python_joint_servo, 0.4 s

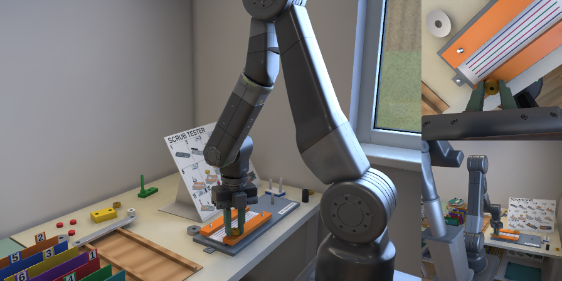R joints -2 32 119 -1 29 -143, 380 -55 50, 0 -1 -100, -56 -83 1, 24. Torso joints 442. Base. Camera -115 690 508, 59 -77 -24, -80 -61 -1
arm.servo_j([-0.035, 0.563, 2.074, -0.011, 0.508, -2.497])
arm.gripper.move(0.024)
torso.move(0.442)
base.move(0.000, 0.000, 0.000)

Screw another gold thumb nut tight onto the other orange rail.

arm.servo_j([-0.033, 0.562, 2.073, -0.002, 0.510, -1.669])
arm.gripper.move(0.018)
